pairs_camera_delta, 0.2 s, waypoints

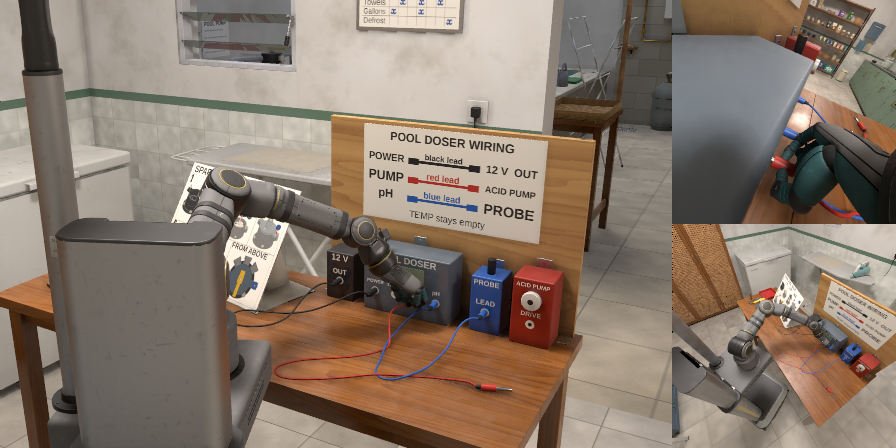R 169 182 1653, 14 76 63, 81 28 -52, 1, tips 12 29 89, 16 48 92, 6 38 53. Base. Camera 725, 0 -95 -31

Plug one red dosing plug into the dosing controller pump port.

position x=-1 y=-3 z=+7 rotation rx=+0.2 ry=-0.2 rz=-0.1 grip=-1 thumb thumb_x=+6 thumb_y=+19 thumb_z=-11 index index_x=+4 index_y=-20 index_z=-14 middle middle_x=+0 middle_y=+0 middle_z=+0 | base forward=+0 left=+0 turn_left=+0.0
